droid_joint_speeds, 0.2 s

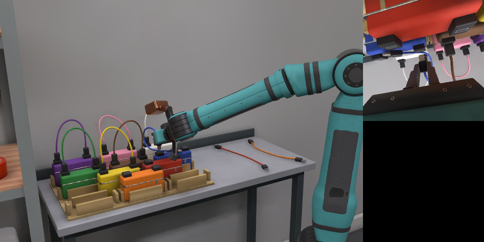R joints -26 -10 126 -74 40 95, 653 137 150, 83 -28 -49, 32 95 -1, 19. Base. Camera -441 1145 645, 67 -69 -27, -72 -69 -3

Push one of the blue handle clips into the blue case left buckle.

[0.00, -0.01, 0.01, -0.02, -0.01, 0.02, 1.00, 0.000, 0.000, 0.00]
